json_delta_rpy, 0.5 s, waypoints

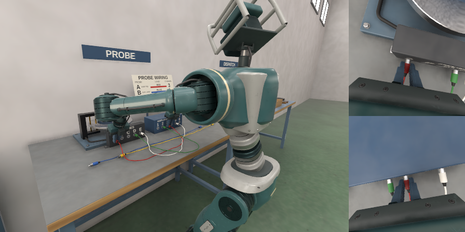R 616 -141 51, 38 1 -92, 2 -100 0, 14. L 611 276 48, 44 0 -90, 1 -100 0, 14. Base. Camera -268 647 436, 70 -67 -26, -69 -73 1

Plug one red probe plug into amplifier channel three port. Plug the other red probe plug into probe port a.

{"right": {"position": {"x": -1.7, "y": -0.2, "z": 0.1}, "rotation": {"roll": -0.4, "pitch": -0.4, "yaw": 0.0}, "grip": 0.23}, "left": {"position": {"x": -1.4, "y": -0.2, "z": -0.1}, "rotation": {"roll": 0.0, "pitch": -0.3, "yaw": 0.0}, "grip": 0.23}, "base": {"forward": -0.1, "left": 0.0, "turn_left": 0.0}}
